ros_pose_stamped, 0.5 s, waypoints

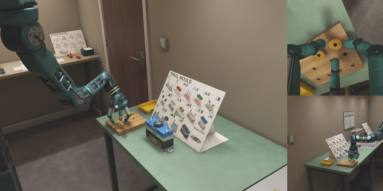R 463 210 68, -1 0 -100, -54 84 0, 42, tips 0 -30 153, 25 14 153, -25 15 153. Base. Camera 17 -977 746, 41 82 -39, 88 -47 -7
pose: {position: {x: 0.4625, y: 0.2102, z: 0.0684}, orientation: {x: 0.283, y: -0.959, z: 0.000, w: 0.004}}
gripper: {position: 0.0416}
thumb: {thumb_x: 0.0000, thumb_y: -0.0295, thumb_z: 0.1531}
index: {index_x: 0.0248, index_y: 0.0143, index_z: 0.1527}
middle: {middle_x: -0.0253, middle_y: 0.0146, middle_z: 0.1527}
base: {forward: 0.0000, left: 0.0000, turn_left: 0.000}

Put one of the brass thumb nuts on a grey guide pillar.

pose: {position: {x: 0.4628, y: 0.2105, z: 0.0402}, orientation: {x: 0.283, y: -0.959, z: 0.000, w: 0.000}}
gripper: {position: 0.0420}
index: {index_x: 0.0252, index_y: 0.0144, index_z: 0.1528}
middle: {middle_x: -0.0258, middle_y: 0.0143, middle_z: 0.1528}
